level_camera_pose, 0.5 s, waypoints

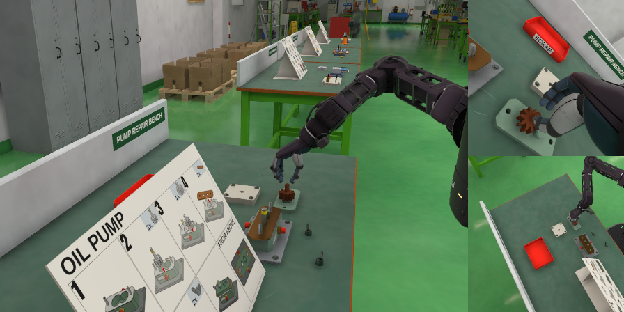R 144 447 1049, 0 100 0, -96 0 27, 18, tips 13 27 103, 18 56 104, 3 58 105, -11 59 102, -23 60 92. Base. Camera 1375, 0 34 94, 100 -1 0
R536612512500600500404500527018t500500500i500500500m500500500r500500500l500500500 B500500500

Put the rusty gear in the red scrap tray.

R536617513500600499404500528025t499494502i500502501m500501501 B500500499
